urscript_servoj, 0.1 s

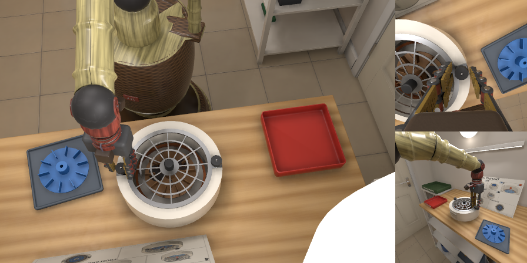R joints -17 11 22 75 0 72 11, 616 179 115, 0 0 -100, 10 -99 0, 36. Torso joints 29. Camera 942 459 1025, -45 -12 -88, -25 97 0
servoj([-0.2941, 0.1978, 0.3792, 1.3072, 0.0023, 1.2512, 0.1927])
rq_move(186)
set_torso([0.029])

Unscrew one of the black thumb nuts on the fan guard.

servoj([-0.2952, 0.1938, 0.3796, 1.3117, 0.0011, 1.2467, 0.7000])
